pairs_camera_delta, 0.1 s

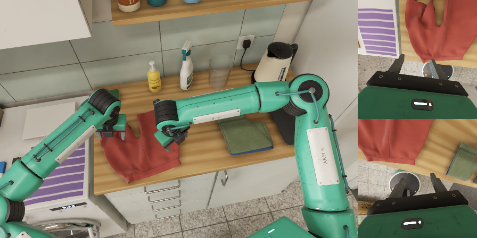R -10 81 877, 11 43 89, 76 -61 20, 70. L -244 62 889, -14 51 85, 99 2 15, 70. Base. Camera 1871, -2 -56 -83

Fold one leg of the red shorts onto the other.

R: position x=-4 y=-15 z=-4 rotation rx=-3.2 ry=+1.5 rz=+7.2 | L: position x=-9 y=-31 z=+9 rotation rx=-0.6 ry=-1.4 rz=-9.7
